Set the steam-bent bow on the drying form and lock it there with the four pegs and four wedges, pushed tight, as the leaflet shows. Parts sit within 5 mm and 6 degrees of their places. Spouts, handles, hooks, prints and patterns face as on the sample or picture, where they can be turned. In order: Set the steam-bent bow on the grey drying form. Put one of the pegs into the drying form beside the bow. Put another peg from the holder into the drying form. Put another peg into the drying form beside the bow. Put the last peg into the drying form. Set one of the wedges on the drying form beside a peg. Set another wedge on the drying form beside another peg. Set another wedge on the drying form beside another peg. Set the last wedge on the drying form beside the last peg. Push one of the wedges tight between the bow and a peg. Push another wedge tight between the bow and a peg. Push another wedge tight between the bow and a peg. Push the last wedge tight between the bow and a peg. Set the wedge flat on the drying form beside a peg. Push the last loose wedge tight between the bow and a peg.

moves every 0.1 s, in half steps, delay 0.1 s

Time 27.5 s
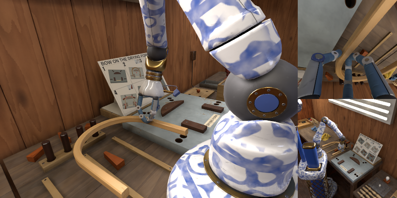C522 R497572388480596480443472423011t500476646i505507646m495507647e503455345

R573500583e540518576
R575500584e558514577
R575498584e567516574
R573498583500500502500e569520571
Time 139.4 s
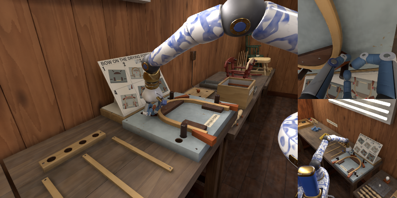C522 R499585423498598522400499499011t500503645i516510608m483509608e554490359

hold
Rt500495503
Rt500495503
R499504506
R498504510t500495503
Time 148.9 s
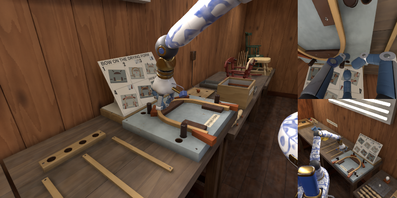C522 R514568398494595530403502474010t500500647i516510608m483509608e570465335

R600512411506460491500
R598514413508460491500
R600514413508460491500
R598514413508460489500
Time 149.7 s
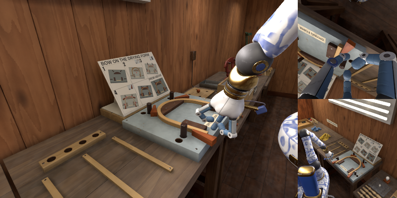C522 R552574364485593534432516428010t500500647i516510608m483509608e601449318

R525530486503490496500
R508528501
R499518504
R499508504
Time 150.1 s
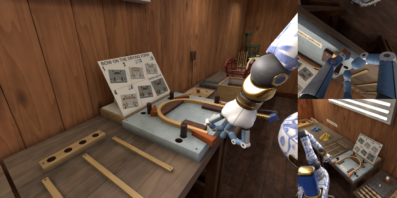C522 R555579363485592535436518425010t500500647i516510608m483509608e598452315

hold
hold
hold
R498512502
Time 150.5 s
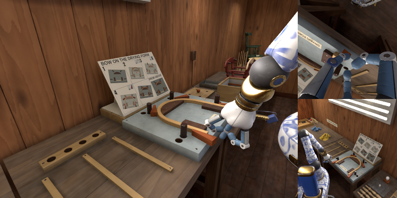C522 R556580363485593535436518425010t500500647i516510608m483509608e598452316

R495526505
R490534511500500502500
R488532512497500504500
R483520515497500506500
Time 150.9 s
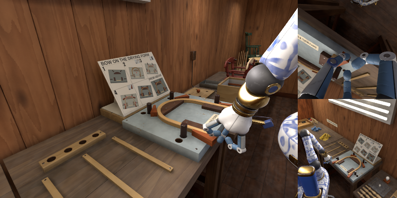C522 R554586365484592535435517425010t500500647i516510608m483509608e590456317

R479508519499500506500
R478500521499500506500
R478500521499500506500
R476500520499500506500
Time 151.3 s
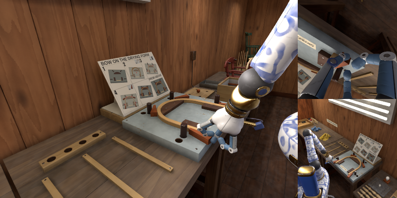C522 R549587369480592534435513425010t500500647i516510608m483509608e586456321

R476500520501498506500
R476500520
R476500520499500504500
R476500520499500506500
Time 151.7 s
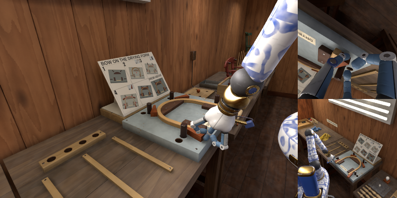C522 R544587373477591534435511425010t500500647i516510608m483509608e582457325

R478500521499500506500
R483500517
R487500516
R490500512
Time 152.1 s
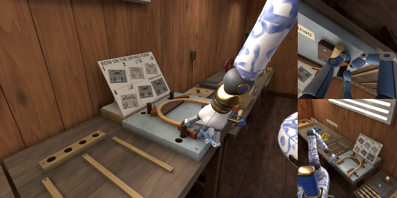C522 R540587377475591533435510425010t500502646i516510608m483509608e580458328

R490500511
Rt500497501
hold
hold
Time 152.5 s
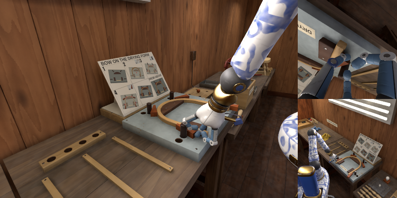C522 R539587378475591533435510425010t500501646i516510608m483509608e580458329

R505500493502500502500t500497502
R513494482501500504500t500496502
R522478477
R525464484t500500501
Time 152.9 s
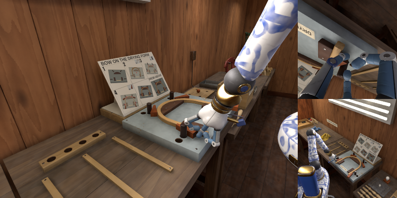C522 R541585375473590534434509425011t500498648i516510608m483509608e583456326

R536466504496500499500t500502499
R546478528494500497500
R549490559495500495500
R547498581493500495500
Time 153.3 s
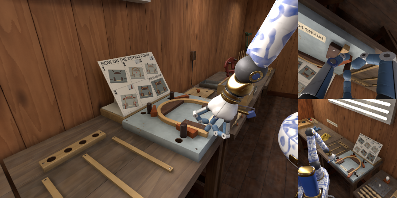C522 R550580380475592531435507425009t500500647i516510608m483509608e591450334

R551500592491500494500
R559500595491500494500
R565500586493500495500
R570500577493502495500
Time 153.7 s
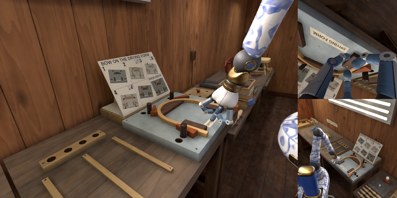C522 R562580398478594525436505424009t500500647i516510608m483509608e596446359

R574500569493502495500
R579500562493502495500
R582500554493502495500
R587500549494500497500
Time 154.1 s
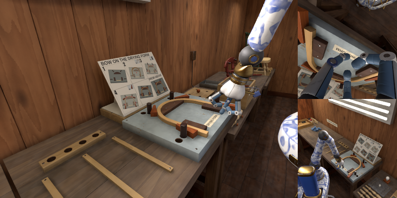C522 R578580411482596520435504424009t500500647i516510608m483509608e611445375

R598500547492500497500e594502546
R606500542491502494500e600504535
R601500550491502494500
R587500559493500495500
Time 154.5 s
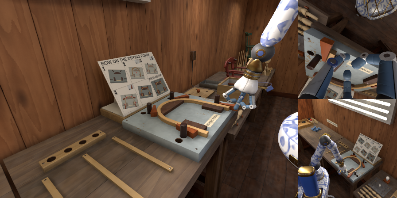C522 R599581420484598514435501424009t500500647i516510608m483509608e632446383

R562500551495500495500
R539500533
R520500515
hold
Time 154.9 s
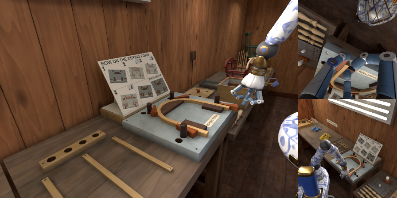C522 R608581428486598512436500423009t500500647i516510608m483509608e640449387

hold
R500498500
hold
R500500500498500500500
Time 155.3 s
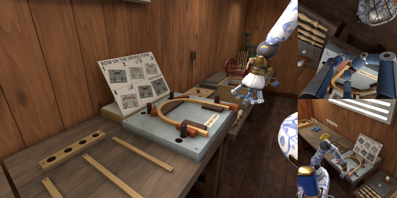C522 R609581428486598512436500424009t500500647i516510608m483509608e640449387

R500500500
hold
R500500500
R496512499
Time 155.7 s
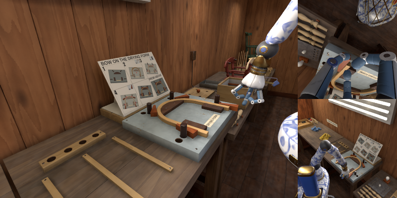C522 R609581428487598511436500424009t500500647i516510608m483509608e641449387

R492526501500500498500
R487530504
R482526509
R480516513
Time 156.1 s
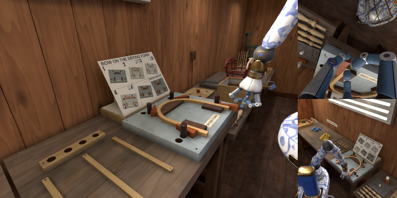C522 R606586429487599511436500423009t500500647i516510608m483509608e636452393

R477506518
R474502520
R474500522
R474500522
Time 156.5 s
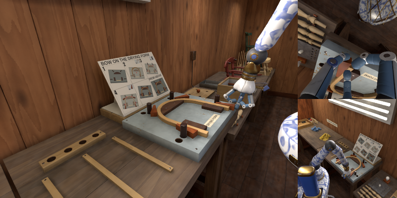C522 R601587433488599511436500424009t500500647i516510608m483509608e633454396

R476500522
R476498522
R476498520
R479500517
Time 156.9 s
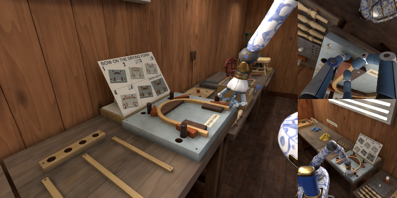C522 R596587438488599511436500424009t500500647i516510608m483509608e630456399

R482500513
R484500510
R486500510
R491500507
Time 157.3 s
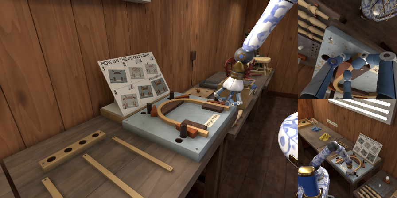C522 R593587440488599511436501424009t500500646i516510608m483509608e629457400

hold
hold
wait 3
R509498493
R520490487
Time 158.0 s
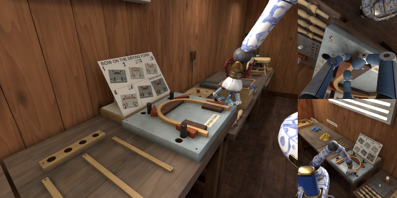C522 R592587440488599511436501424010t500500647i516510608m483509608e629457400

R523468486500500502500
R516446490
R509430497498508502500
R499426506493518503500
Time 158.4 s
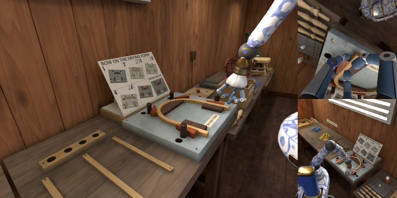C522 R596579438487598511435500424010t500500647i516510608m483509608e635451391

R482444523485538508500
R465474541476556510500
R450502556470572511500
R443516563466584510500
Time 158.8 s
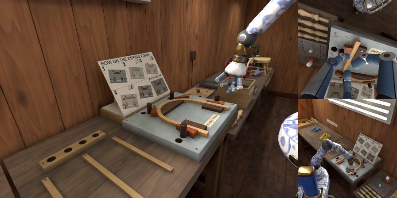C522 R591569444484599504414488450010t500500647i516510608m483509608e634453395

R440522565464586506500
R438522567463586504500
R438522567462586500500
R440522569462588498500
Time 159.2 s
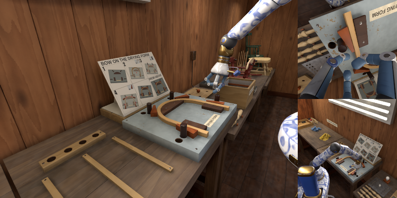C522 R578574457478597489403480515010t500500647i516510608m483509608e625467410

R440522569461586493500e451588561
R440522567461584491500
R442522565459580489500
R448520558463570490500
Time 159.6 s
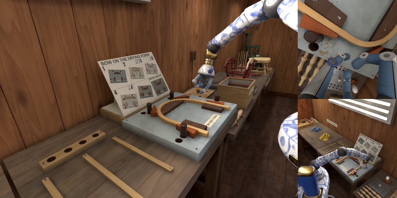C522 R565578471473593475431499572010t500500647i516510608m483509608e613488422

R460514544473552491500
R475508528485534493500
R489502514494518497500
hold
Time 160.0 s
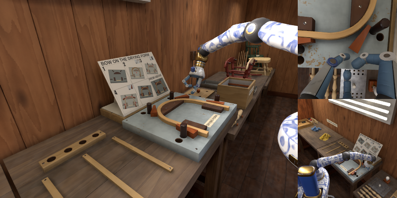C522 R558581478470590468459518589010t500500647i516510608m483509608e607503426

hold
hold
R500498502500500500500
hold
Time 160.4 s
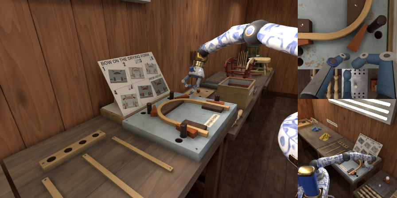C522 R558581479469590469460518590010t500500647i516510608m483509608e607503426

R500500500
hold
R500502500
R496514499
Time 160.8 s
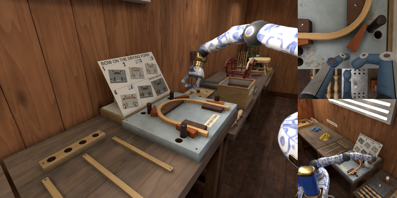C522 R558581479469590469460518590010t500500647i516510608m483509608e607503426

R490526496
R483526495500498500500
R477518494
R473508491502500500500
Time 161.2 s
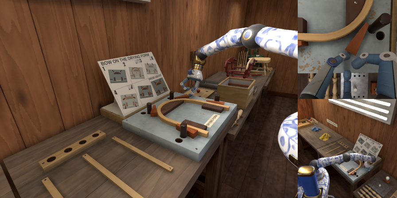C522 R554586478470590468459518590010t500500647i516510608m483509608e605507426

R469504489
R467500490
R467500490502500502500
R469498491
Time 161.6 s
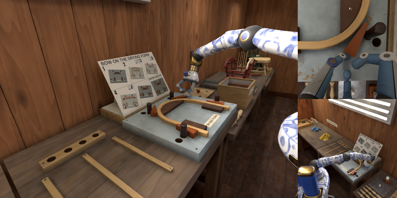C522 R548586476469590469459517590010t500500647i516510608m483509608e602507425

R473498489
R475500492502500500500
R477500492
R483498493
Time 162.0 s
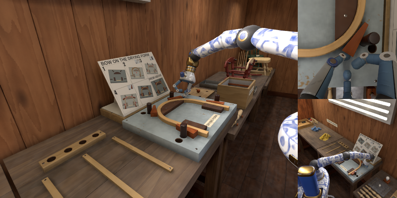C522 R544586475469590471460516590010t500501646i516510608m483509608e599507424

hold
Rt500499501
hold
hold
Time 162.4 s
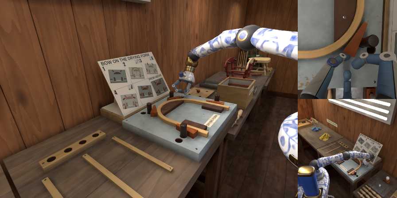C522 R543586475469591471460516590010t500500646i516510608m483509608e599507424

hold
R492500497
R492500497
R490500496500500502500
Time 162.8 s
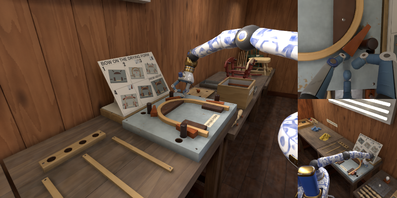C522 R541586474469590470459516590009t500500647i516510608m483509608e598507424

R489500496
R487500494
R485500493
hold
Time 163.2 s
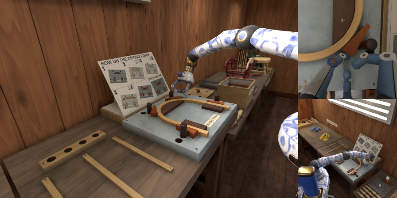C522 R541586474469590471460516590009t500500647i516510608m483509608e598507424

hold
R487500494
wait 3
R484500497501500504500
R482500501503500505500
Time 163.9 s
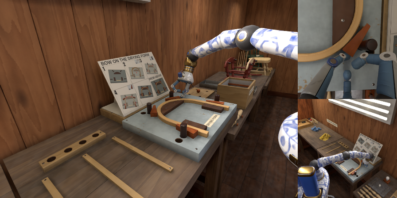C522 R541586474469590471460515590009t500500646i516510608m483509608e598507424

R477500502505500505500
R475500502505500505500t500502499
R475502502505500505500
R475502502t500503499
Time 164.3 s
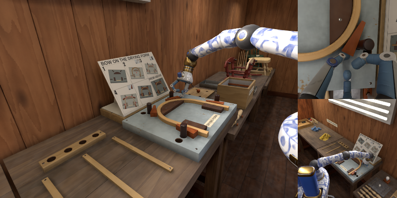C522 R540586475468591474459511591011t500497648i516510608m483509608e598506423

R476502498501500504500t500505498
hold
Rt500507497
Rt500508497
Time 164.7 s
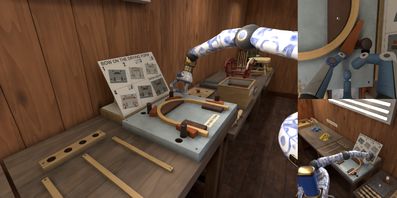C522 R539586476467591475459510591012t500496648i516510608m483509608e597507423

Rt500508496
Rt500508496
Rt500506496
hold
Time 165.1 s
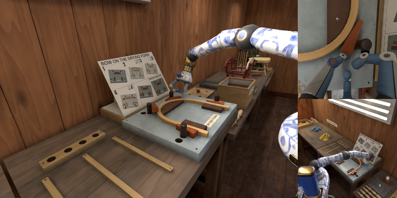C522 R539586476467591475459510591010t500501646i516510608m483509608e597507423

hold
Rt500504498
hold
hold
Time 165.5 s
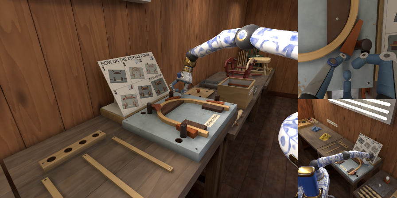C522 R539586476467591475459510591010t500501646i516510608m483509608e597507423

R483498493
R481498491499500504500t500503499
R481498491497500504500
R480498488
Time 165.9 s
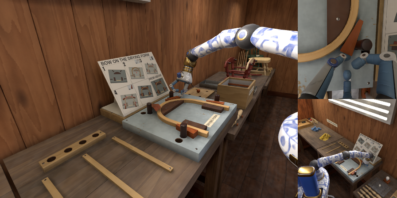C522 R539586476467591475459510591011t500502646i516510608m483509608e598506423

hold
Rt500501500
Rt500499501
hold
Rt500498501
Rt500497501
hold
R482498489497500504500t500497502
